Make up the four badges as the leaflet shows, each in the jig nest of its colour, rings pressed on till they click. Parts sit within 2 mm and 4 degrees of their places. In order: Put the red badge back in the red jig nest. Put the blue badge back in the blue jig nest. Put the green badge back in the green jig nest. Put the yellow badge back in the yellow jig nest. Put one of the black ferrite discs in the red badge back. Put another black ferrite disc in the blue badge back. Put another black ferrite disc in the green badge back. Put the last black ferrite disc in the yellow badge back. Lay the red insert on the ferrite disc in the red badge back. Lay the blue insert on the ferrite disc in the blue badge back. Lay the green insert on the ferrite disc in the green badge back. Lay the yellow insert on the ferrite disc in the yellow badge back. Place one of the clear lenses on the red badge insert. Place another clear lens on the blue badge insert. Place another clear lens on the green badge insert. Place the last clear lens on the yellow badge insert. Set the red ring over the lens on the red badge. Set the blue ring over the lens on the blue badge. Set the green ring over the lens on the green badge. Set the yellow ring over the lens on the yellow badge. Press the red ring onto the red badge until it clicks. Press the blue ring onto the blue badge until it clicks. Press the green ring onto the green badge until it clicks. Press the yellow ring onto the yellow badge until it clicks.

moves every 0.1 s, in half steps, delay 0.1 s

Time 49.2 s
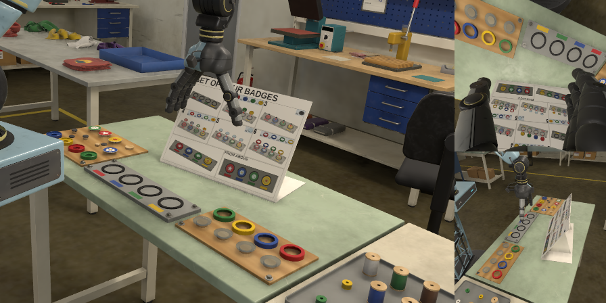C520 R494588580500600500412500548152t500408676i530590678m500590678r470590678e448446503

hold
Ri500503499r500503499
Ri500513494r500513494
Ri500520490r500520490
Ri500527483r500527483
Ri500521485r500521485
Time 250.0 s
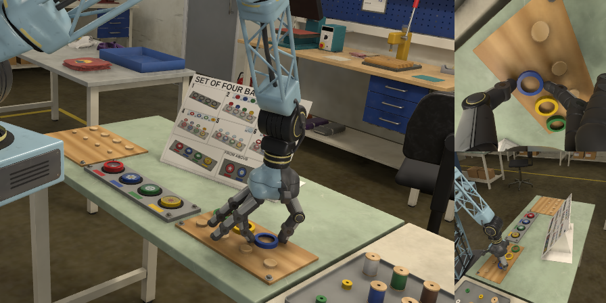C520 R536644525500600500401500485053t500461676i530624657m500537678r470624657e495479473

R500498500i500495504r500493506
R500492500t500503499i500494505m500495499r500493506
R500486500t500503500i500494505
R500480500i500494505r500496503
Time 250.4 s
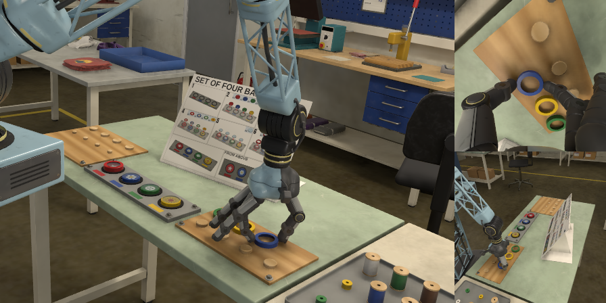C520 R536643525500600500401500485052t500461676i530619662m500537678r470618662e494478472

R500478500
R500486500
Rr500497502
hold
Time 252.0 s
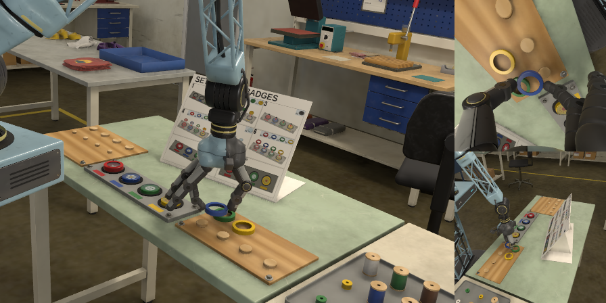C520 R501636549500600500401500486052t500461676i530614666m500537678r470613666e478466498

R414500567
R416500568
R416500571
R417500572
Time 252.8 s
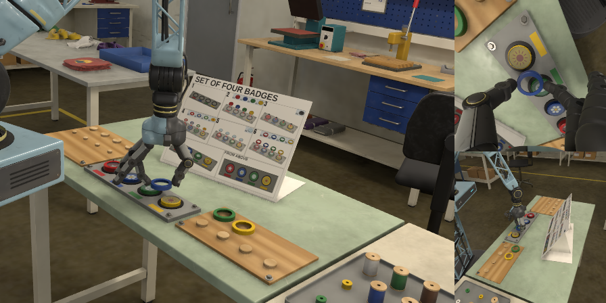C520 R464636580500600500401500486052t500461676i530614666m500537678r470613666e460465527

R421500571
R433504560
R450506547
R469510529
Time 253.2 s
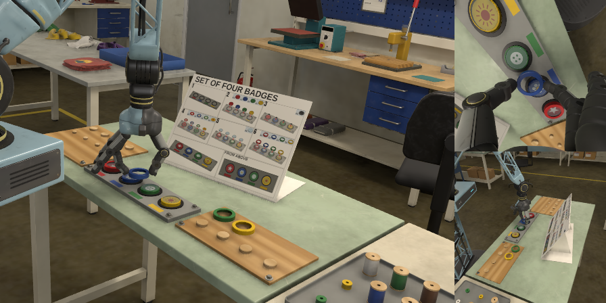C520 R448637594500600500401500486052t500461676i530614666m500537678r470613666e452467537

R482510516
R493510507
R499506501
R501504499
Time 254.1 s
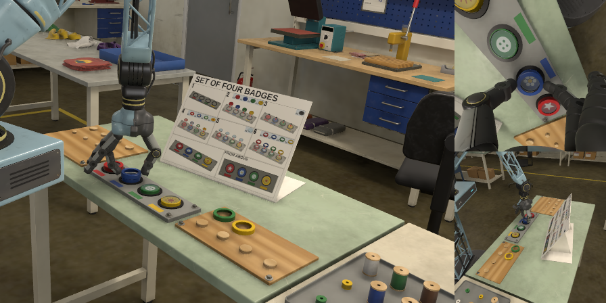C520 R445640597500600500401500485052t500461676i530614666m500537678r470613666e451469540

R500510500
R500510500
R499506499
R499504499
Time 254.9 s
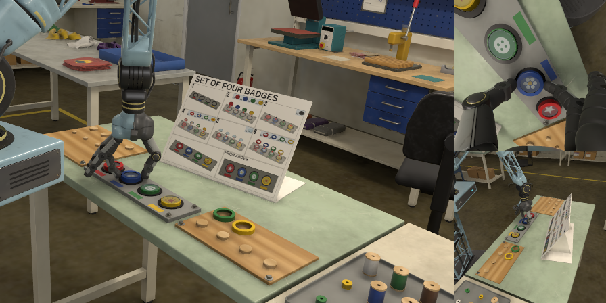C520 R445642597500600500401500485053t500461676i530614666m500537678r470613666e452471542

R500498500m500501500
Rt500499500
R500498500t500498500m500501500
R500498500t500497500m500502500
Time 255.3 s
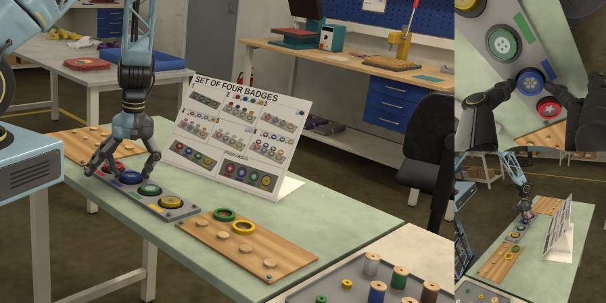C520 R445642597500600500401500485055t500460676i530614666m500538678r470613666e452471541

Ri500501499r500501499
Ri500505496r500506496
Ri500508494r500509493
Ri500508494r500508494
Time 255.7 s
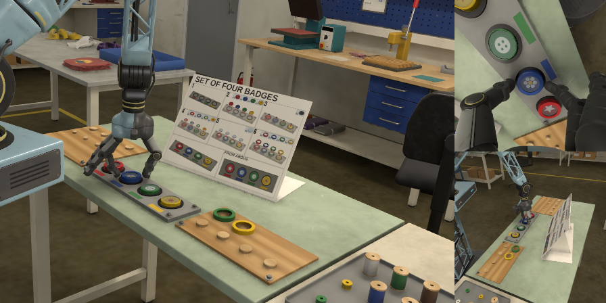C520 R445641597500600500401500485059t500458676i530617664m500540678r470618663e452470541

R500498500i500505495m500501500r500504496
R500488500i500503497r500505496
R501480499t500498500i500504497m500502500r500505496
R509480492t500497500i500503497m500503500
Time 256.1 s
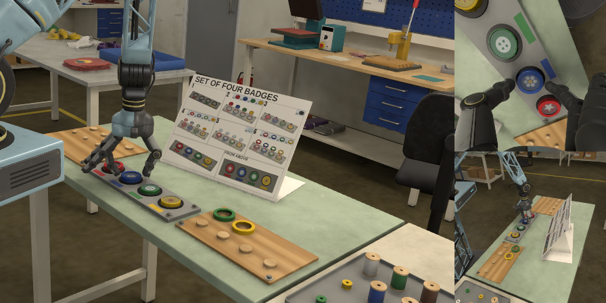C520 R445639597500600500401500485060t500457676i530622660m500541678r470623658e451469540

R520484481i500503497
R538488467
R555492454500498500500
R570496443
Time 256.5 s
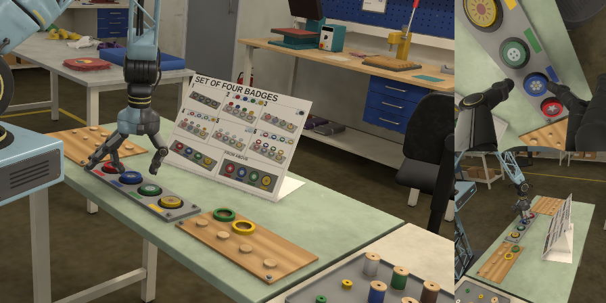C520 R453636590500600500401500485064t500455676i530624657m500543678r470623658e455466533

R578500437
R581500438
R583500439
R584500440499498499500
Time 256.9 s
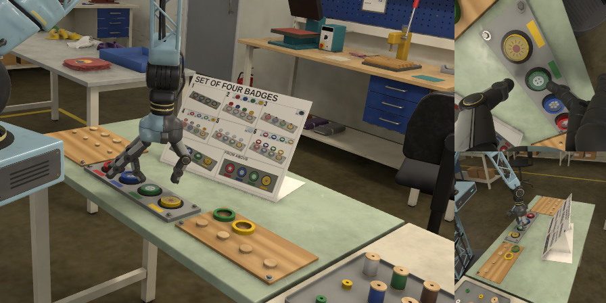C520 R470636577500600500401500484065t500455676i530624657m500543678r470623658e465465521

R585500442
R587500443
R589500446500500500500
R591500451
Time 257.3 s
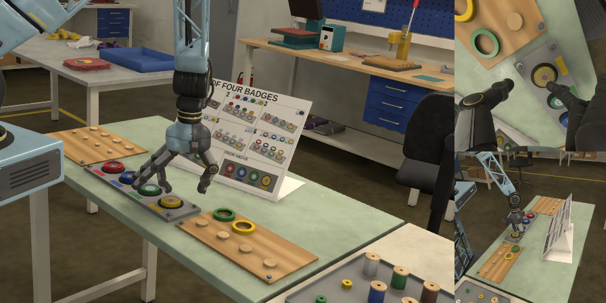C520 R490636564500600500401500483065t500455676i530624657m500543678r470623658e475467508

R588502453
R578504460
R565506470500498500500
R546508482
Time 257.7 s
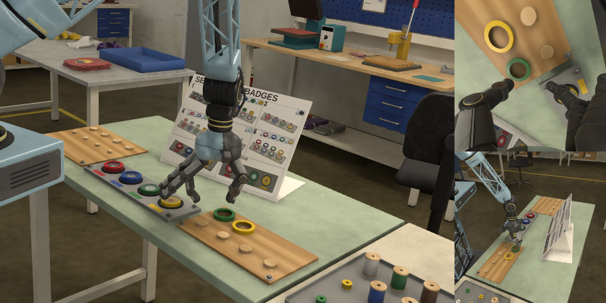C520 R505637556500600500401500483065t500455676i530624657m500543678r470623658e481470499

R529510490
R516506496
R506506497
R501504499
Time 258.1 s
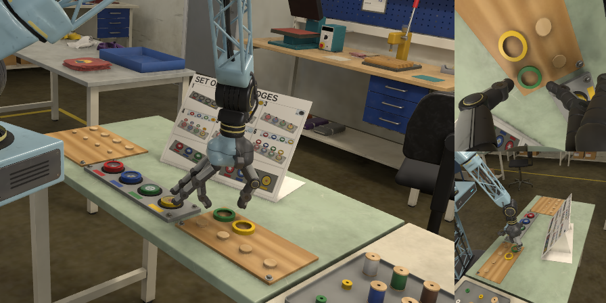C520 R511639554499600500402499482065t500455676i530624657m500543678r470623658e485473495

R500504500
hold
hold
hold
R501500499
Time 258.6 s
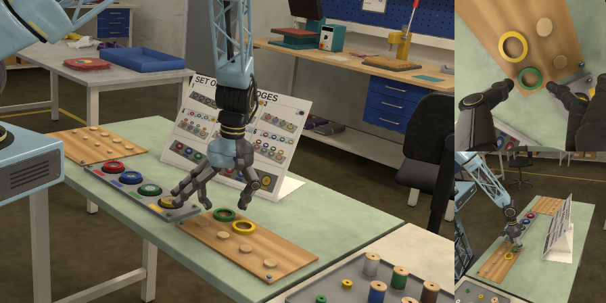C520 R511639554500600500402500482065t500455676i530624657m500543678r470623658e485473496

R501504499
R500508497
R500510497
R500510497
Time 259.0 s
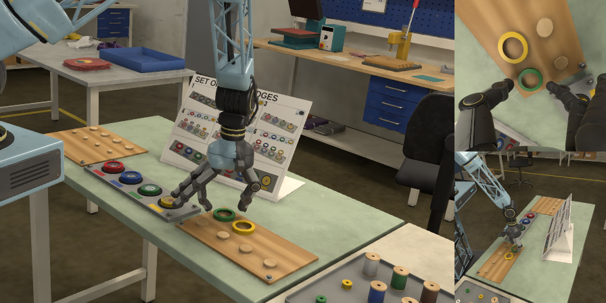C520 R511641554500600500402500482065t500455676i530624657m500543678r470623658e486474496

R501510499
R501508499
R500508500
R499508501
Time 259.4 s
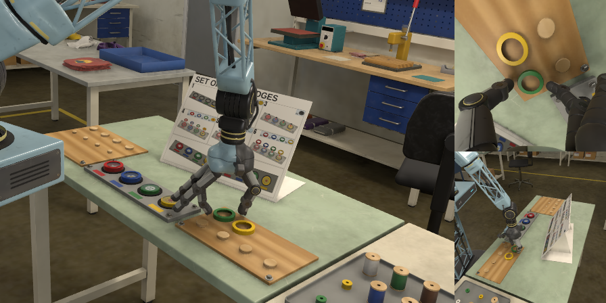C520 R512643553500600500402500482065t500455676i530624657m500543678r470623658e487475497

R499508501
R500506500
R500504500
R500500500
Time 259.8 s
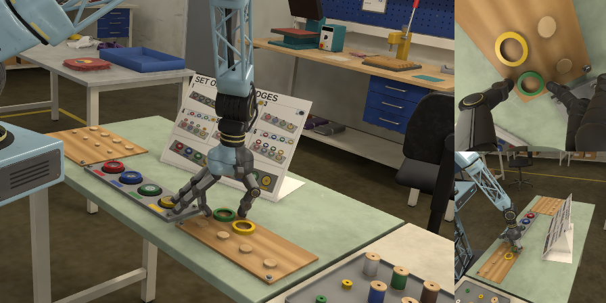C520 R511644553500600500402500482064t500455676i530624657m500543678r470623658e487476498

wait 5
Rt500501500m500499500
Rt500505500m500495500
hold
Rt500505500m500495500
Rt500505500m500495500
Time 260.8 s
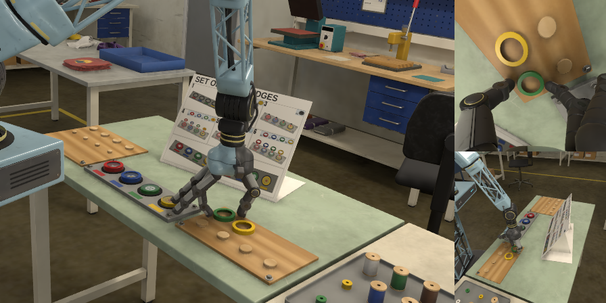C520 R512644553500600500402500482058t500458676i530624657m500539678r470623658e487476498

Rt500505500m500495500
Rt500501500m500499500
Rt500502499i500497502m500497499r500499500
Ri500494505r500498502
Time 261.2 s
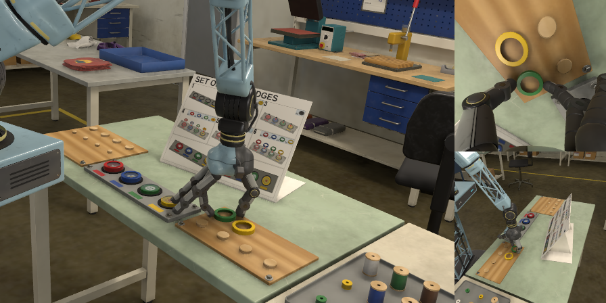C520 R512644553500600500402500482054t500460676i530624657m500537678r470623659e487476498

R500494500t500503499i500494505m500496499r500498502
R500486500i500495504r500499500
R500480500i500495504r500499501
R500478500i500495503r500499501
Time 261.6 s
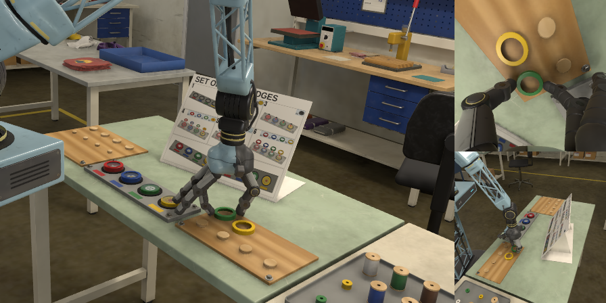C520 R511642553500600500402500482053t500460676i530617663m500536678r470618662e486474497

R500484500i500497503r500496503
Rr500499501
hold
Ri500501499r500499500
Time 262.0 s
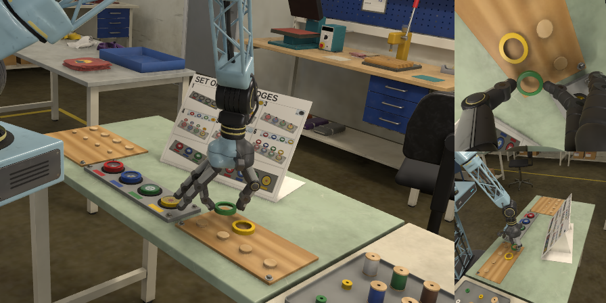C520 R511640553500600500402500482053t500461676i530615665m500536678r470617663e486473496

Ri500503498r500500499
R490492501i500502498r500500499
R480486505r500497502
R454484513
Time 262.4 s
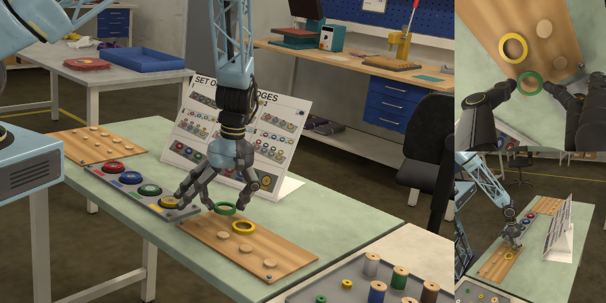C520 R510639554500600500402500482053t500461676i530616664m500536678r470617663e484472496

R430488522t500503500i500497502
R411492534499502499500
R402496542
R399498550
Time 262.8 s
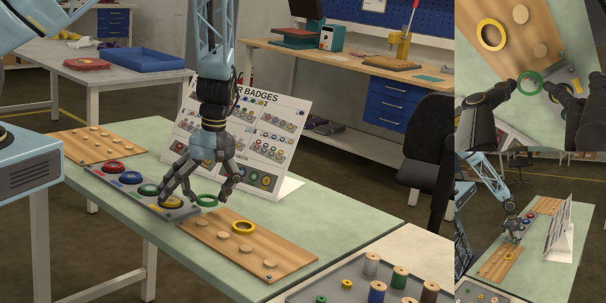C520 R494636559501600500401501483052t500461676i530614666m500536678r470613666e475466506

R402500553500502503500
R406500558
R409502561
R420504555500500500500
